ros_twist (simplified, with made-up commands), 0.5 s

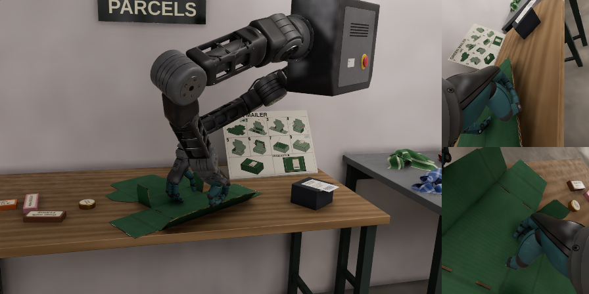R 437 158 28, -7 -40 -91, 16 90 -40, 52, tips 15 13 124, 21 78 124, 5 81 124, -12 81 121. L 252 224 54, 24 -3 -97, -4 100 -4, 0, tips 19 -40 105, 20 -50 106, 7 -45 62, -10 -43 56. Base. Camera -553 1281 597, 58 -78 -25, -80 -60 3

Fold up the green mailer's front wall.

right_twist: {linear: {x: 0.000, y: 0.000, z: 0.000}, angular: {x: 0.00, y: 0.00, z: 0.00}}
right_gripper: {position: 0.077}
right_thumb: {thumb_x: 0.000, thumb_y: 0.000, thumb_z: 0.000}
right_index: {index_x: 0.000, index_y: -0.002, index_z: 0.000}
right_middle: {middle_x: -0.002, middle_y: -0.003, middle_z: 0.001}
right_ring: {ring_x: 0.000, ring_y: 0.000, ring_z: 0.000}
left_twist: {linear: {x: 0.107, y: -0.019, z: 0.022}, angular: {x: 0.00, y: 0.00, z: 0.00}}
left_gripper: {position: 0.000}
left_thumb: {thumb_x: 0.000, thumb_y: 0.000, thumb_z: 0.000}
left_index: {index_x: 0.000, index_y: 0.000, index_z: 0.000}
left_middle: {middle_x: 0.000, middle_y: 0.000, middle_z: 0.000}
left_ring: {ring_x: 0.000, ring_y: 0.000, ring_z: 0.000}
cmd_vel: {linear: {x: 0.000, y: 0.000}, angular: {z: 0.000}}
